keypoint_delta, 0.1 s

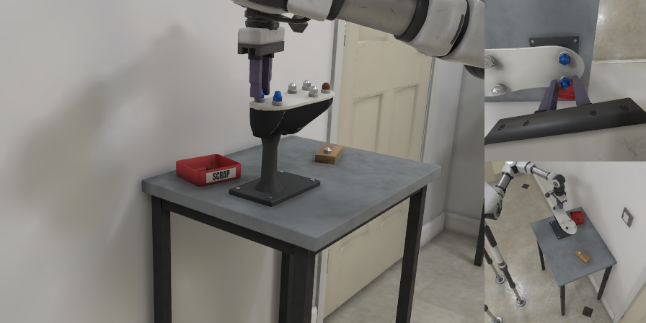R 40 178 1100, 0 100 1, -47 1 -88, 28. Base. Camera 392, 1 28 96, 100 -3 0

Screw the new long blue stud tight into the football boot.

R500499500503500504497500496 B500500500
